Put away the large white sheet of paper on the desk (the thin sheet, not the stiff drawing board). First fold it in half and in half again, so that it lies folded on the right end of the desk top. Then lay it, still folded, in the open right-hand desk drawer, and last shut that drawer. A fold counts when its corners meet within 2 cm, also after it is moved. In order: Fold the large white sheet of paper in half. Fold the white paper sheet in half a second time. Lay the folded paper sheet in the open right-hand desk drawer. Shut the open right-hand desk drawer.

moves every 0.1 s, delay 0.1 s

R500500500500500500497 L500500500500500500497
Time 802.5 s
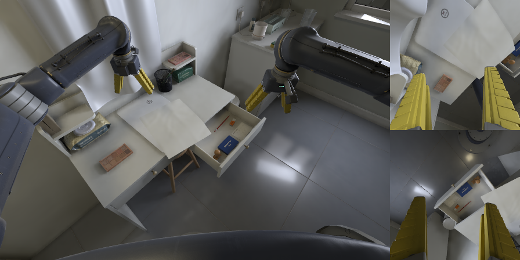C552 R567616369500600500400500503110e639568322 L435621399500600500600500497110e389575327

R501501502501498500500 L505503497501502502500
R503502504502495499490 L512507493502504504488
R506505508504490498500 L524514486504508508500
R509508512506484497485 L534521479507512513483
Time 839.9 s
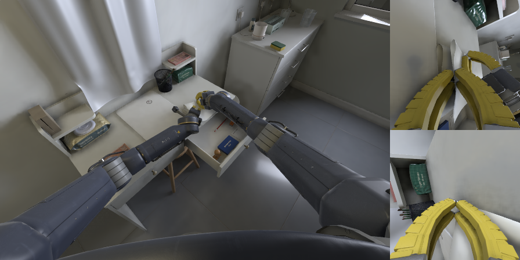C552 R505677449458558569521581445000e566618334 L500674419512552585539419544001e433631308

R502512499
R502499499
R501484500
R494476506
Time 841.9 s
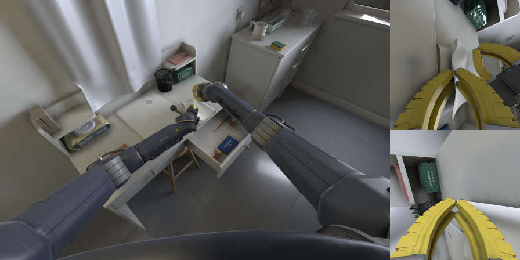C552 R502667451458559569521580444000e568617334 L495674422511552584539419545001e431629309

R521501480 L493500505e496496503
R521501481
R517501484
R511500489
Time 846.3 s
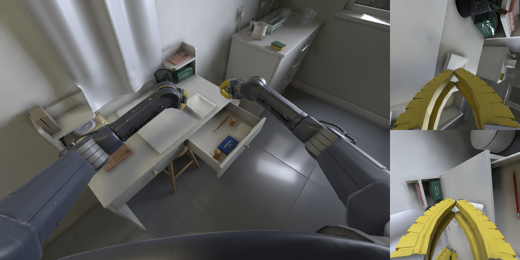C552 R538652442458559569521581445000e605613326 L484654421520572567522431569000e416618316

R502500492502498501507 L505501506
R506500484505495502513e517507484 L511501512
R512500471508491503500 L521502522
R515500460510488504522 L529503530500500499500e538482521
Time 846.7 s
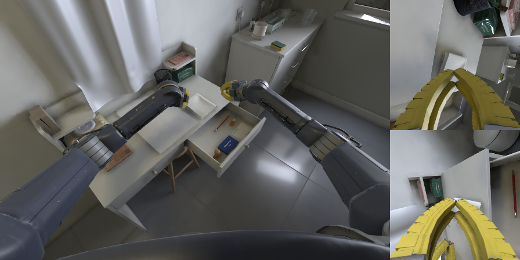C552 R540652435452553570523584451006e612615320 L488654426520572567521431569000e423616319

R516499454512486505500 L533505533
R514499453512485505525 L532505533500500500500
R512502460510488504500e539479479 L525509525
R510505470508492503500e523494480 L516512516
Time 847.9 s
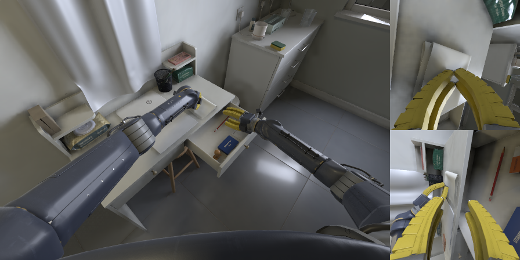C552 R540673407430533564524595478051e619631295 L502676441521572566521431569000e455606327

R493516498e487511496 L500509498
R497508499e494505499 L504504495
Re498501500 L508503491
L514503486
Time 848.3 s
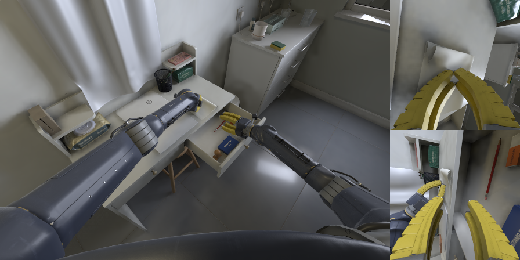C552 R538677406430533564524595478051e615634293 L504678439521572567521430569000e456608326

L517503483
L519503481
L518503482
L516503484
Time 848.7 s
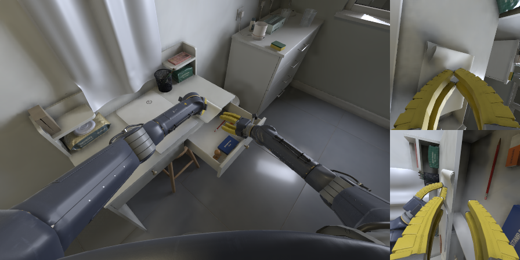C552 R538677406431533564524594478051e615634294 L511678432521572566521430569000e454614323

L512503488
L506503493
hold
hold
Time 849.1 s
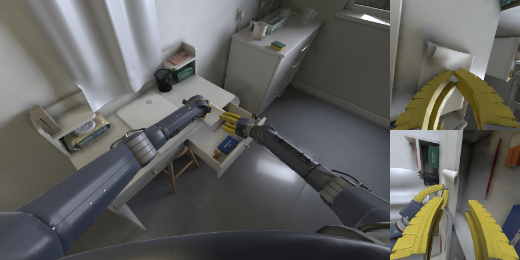C552 R538677406431533564524594478051e615634294 L515678429521572567521430569000e454616321

hold
R496502505
R491504510
R486505515
R484505518
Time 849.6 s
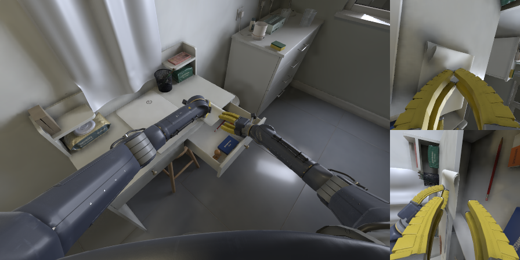C552 R536678409431533564524595478051e610635296 L515678429521572567521430569000e454616321

R483505518
R484504515
R488503511e487499512
R492502508e492498509
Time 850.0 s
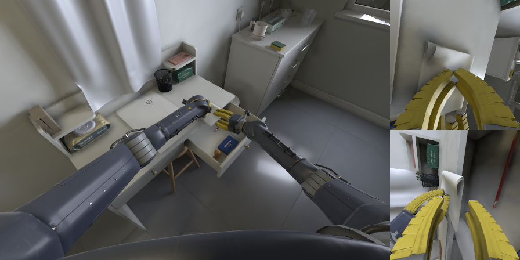C552 R529680416430533564524595478051e602636302 L515678429521572567521430569000e454616321

R496501505e496499505
hold
hold
R500500500500500500460
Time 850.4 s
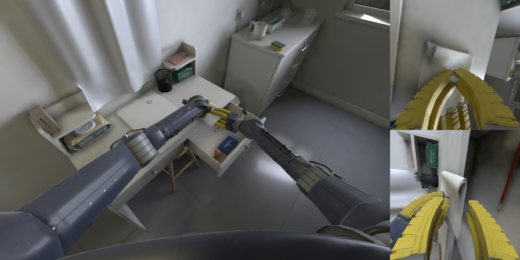C552 R527680417431533564524594478051e601636303 L515678429521572566521430569000e454616321

R500500500500500500460
R500500500500500500460
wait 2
R500500500500500500460
R500500500500500500466
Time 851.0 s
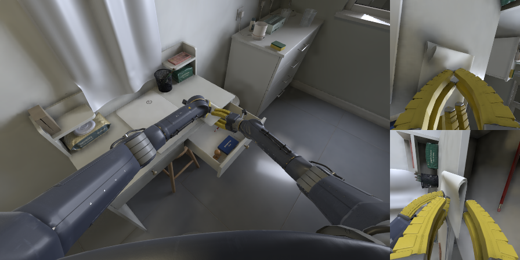C552 R527680417431533564524594478028e601636303 L515678429521572566521430569000e454616321

hold
hold
hold
hold
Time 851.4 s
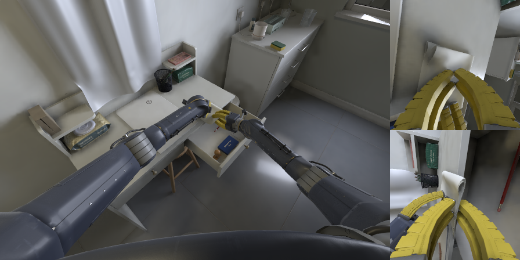C552 R527680417431533564524595478001e601636303 L515678429521572566521430569000e454616321

hold
L499497499
L499490498
L495478496e481501502
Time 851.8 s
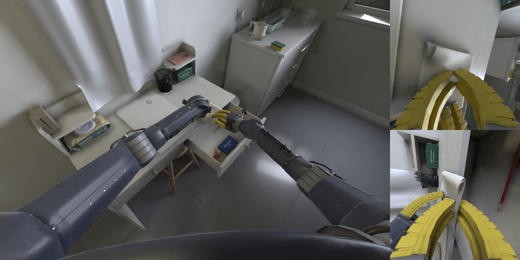C552 R527680417431533564524595478001e601636303 L515677429521572566521431569000e453616321

R501500499 L490469492e471503501
R505498494 L481464486e461508496
R511496488 L475464479e457511492
R520493480 L471465475e455510490
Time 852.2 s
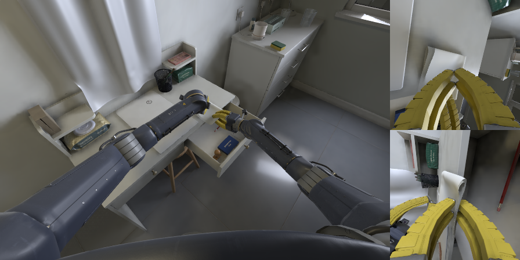C552 R529680415431533564524594478001e605636301 L509664424520572566521431569000e438619319

R524490473 L470466475500501500510e457506491
R526489468 L471470476498504501508
R523490466499499499500 L471475477497508503516
R519492464498499498500e542477483 L473482479495512504500
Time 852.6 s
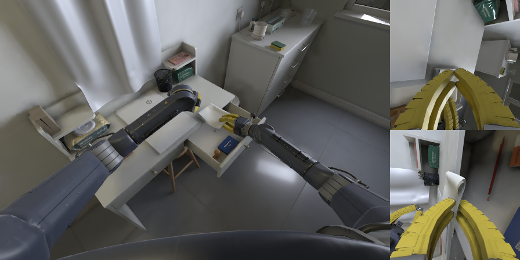C552 R539676404431533564524594477001e621631292 L498651414522573565524432569000e421620316

R517494463497499498500e543470488 L474486480494514505526
R511497468497499497500e534471494 L478489483494514504500
R506498475497499497500e522480495 L481491485495513503500
R499499478496499497500e509498487 L482491486495512503512
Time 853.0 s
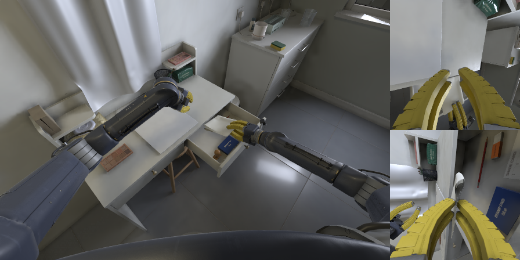C552 R545674390432539562529592474001e635620289 L488645405529579555541438567027e407615315

R489504480494499495500e493519479 L479490484494513504500
R482509484492500492500 L476489482493515505509
R482510490493500492500 L474488481493516505500
R487507494495500494500 L474488480493517505509
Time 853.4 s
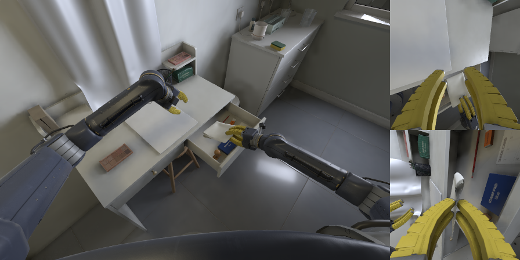C552 R541676383436550558537587466001e630628282 L479641398534584542557446562047e397608315

R493504497497500497500 L475488480493516505500
L476489481494515505503
L482491485495512504500
R500500500 L487494490496508502500
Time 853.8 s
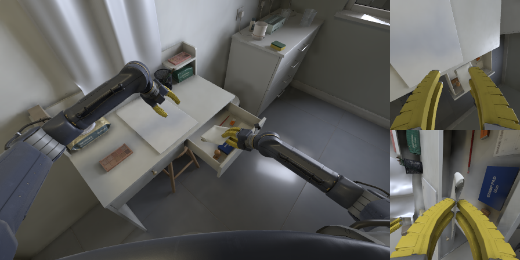C552 R538678381438554556540584463001e628630282 L469637390535589527573455552061e387601315

L494497496498504501500
L497499499499502501500
L500500500
hold
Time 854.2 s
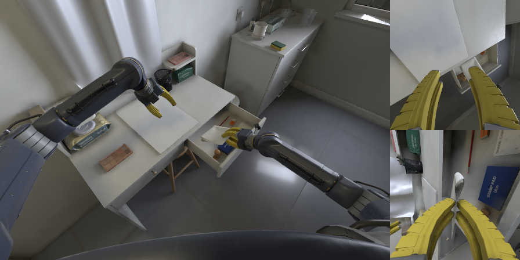C552 R538678381438554556540584463001e629630282 L467635388535591523576458549061e386599315

hold
R496503503500500499500
R492507507499500499500
R487513512498500498500
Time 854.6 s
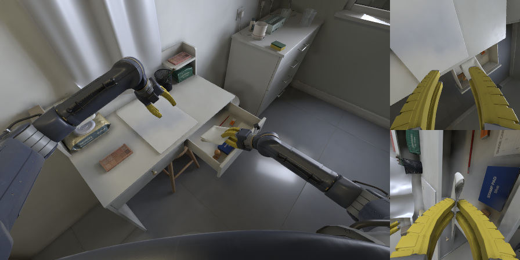C552 R537679383438555556541583463001e627631283 L467635388535591523576458549061e386599315

R485516515498500497500
R483519515498500498500
R485519515498501498500
R486520513
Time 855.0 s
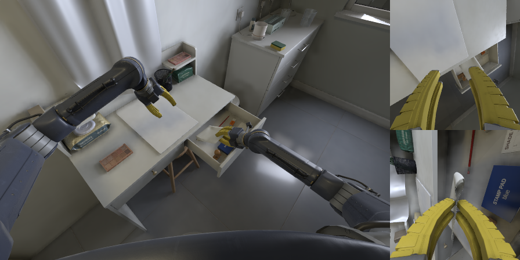C552 R530686389440558554543581460001e618634290 L467635388535591523576458549061e386599315

R486518512499500498500
R487516512
R489514511499500499500e481506510
R491512508
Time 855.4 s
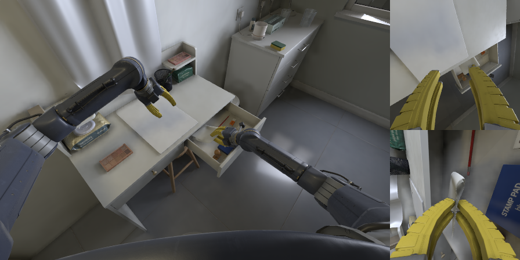C552 R525694394441560553545580460001e610637295 L467635388535591523576458549061e386599315

R494508507
hold
R499502501
hold
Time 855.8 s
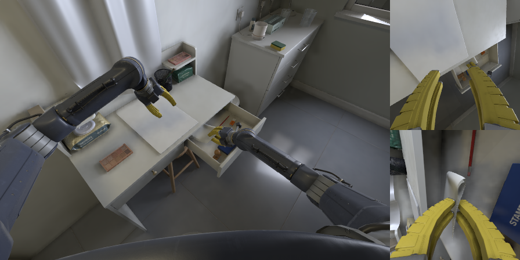C552 R523696395441560553545580459001e607637296 L467635388535591523576458549061e386599315

hold
R500500500500500499530
hold
hold
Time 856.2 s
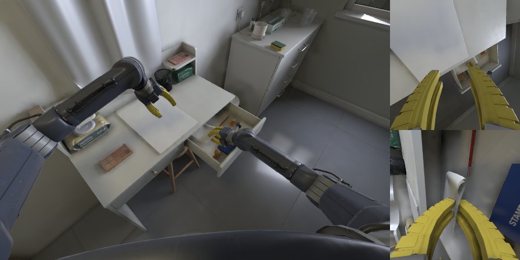C552 R523696395441561553545579459001e607638296 L467635388535591523576458549061e386599315

hold
hold
hold
hold
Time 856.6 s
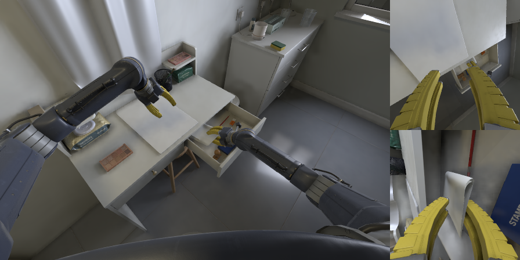C552 R523696395441561553545579459032e607638296 L467635388535591523576458549061e386599315

hold
R500500500499500500500
R500505499495500495500
R500509499491500490500
R500511500489500488500
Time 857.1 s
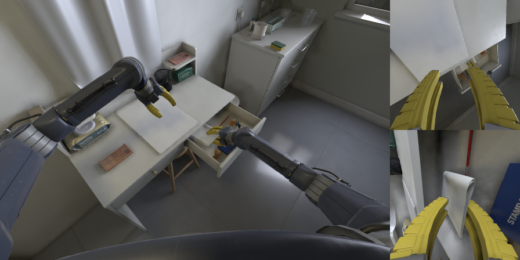C552 R523698395446568549550573454032e605637298 L467635388535591523576458549061e386599315

R502510500488500488500
R504506498489500489500
R505499496492500491500
R507489493496500495500
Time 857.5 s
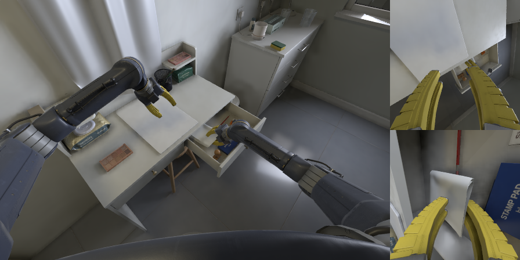C552 R524700394457582539560558445032e602634305 L467635388535591523576458549061e386599315

R509482490
R512474489
R513469488501500502500
R514462487503500504500e529491487
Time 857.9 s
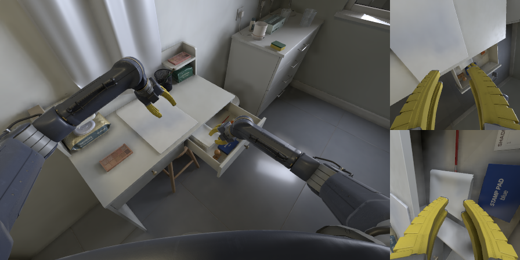C552 R529690390458582539561557445032e610631303 L467635388535591523576458549061e386599315

R515458486504500505500e532489484
R518458484505499505500e535486482
R522463481505499506500e537485478
R528471476506500507500
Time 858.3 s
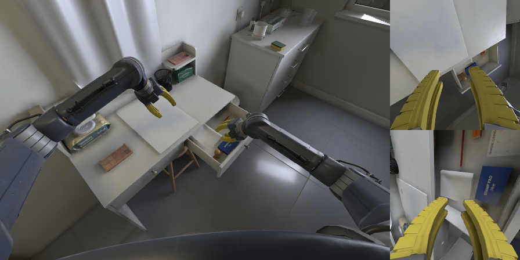C552 R536673383452576544557565449032e625626295 L467635388535591523576458549061e386599315

R532479473506500508500
R530487475506499507500
R523491482505499505500
R512495490
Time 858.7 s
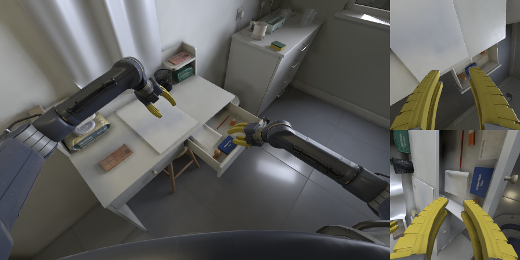C552 R548666374446568549550573455032e639619282 L467635388535591523576458549061e386599315

hold
R500500500500500501500
hold
L500500500
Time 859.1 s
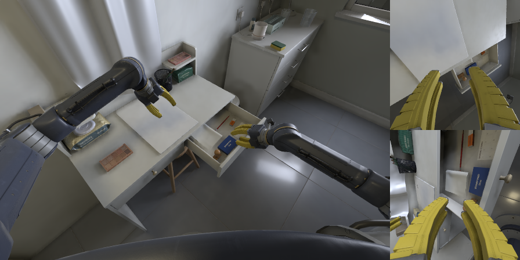C552 R549666373445567550549574455032e641618280 L467635388535591523576458549061e386599315

R501501500500500500493
R505503496502500502500
R511506491504500504480
R519511483507500508500
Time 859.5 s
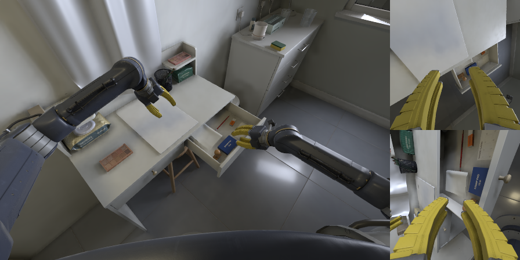C552 R551667371443564552547577457027e643617277 L467635388535591523576458549061e386599315

R525514479510500511473
R523514481509500510500
R516512488506500507500
R510510492504500505500e508489498
